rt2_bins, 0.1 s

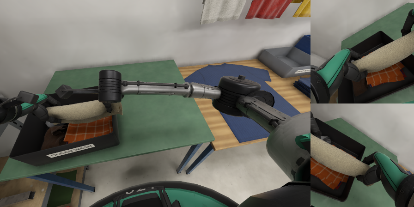R 422 98 1029, 2 18 -98, 100 6 3, 16, tips 16 28 124, 24 59 125, 7 59 125, -10 41 59, -21 41 54. L 407 277 1032, 4 -17 -98, -100 -7 -3, 17, tips 14 -28 124, 24 -60 126, 6 -60 125, -10 -42 59, -21 -41 53. Base. Head -11 49. Camera 90 -15 1410, 63 -13 -77, -20 -98 1

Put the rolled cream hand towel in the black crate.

0 128 140 125 130 128 130 252 128 128 128 128 128 128 128 128 128 128 128 128 128 128 128 127 140 125 128 128 128 250 128 128 128 128 128 128 128 128 128 128 128 128 128 128 128 128 128 128 128 128
